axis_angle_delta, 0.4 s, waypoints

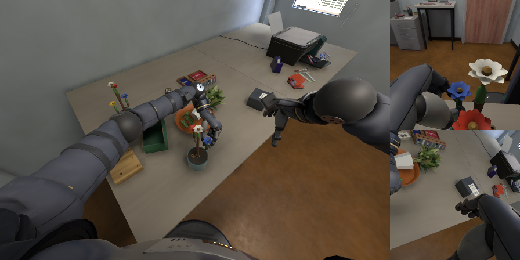R 441 -192 328, 0 0 -100, 100 0 0, 96, tips 15 -12 123, 21 106 124, 4 106 125, -13 107 122, -28 104 102. L 456 -3 175, -60 14 -79, 36 93 -11, 1, tips 16 -36 124, 16 -60 125, 6 -45 63, -10 -43 56, -22 -42 51. Base. Camera 125 9 683, 61 7 -79, 12 -99 0

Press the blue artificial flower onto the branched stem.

right position: 0.0 0.0 0.0
left position: 1.2 -0.2 0.6; rotation: -0.09 0.50 0.86 0.1; gripper: 2.5; thumb: -0.1 1.8 0.0; index: -0.1 -1.4 0.0; middle: 0.0 0.1 0.7; ring: 0.0 0.1 0.4; little: 0.0 0.1 0.3
base: 0.0 0.0 0.0
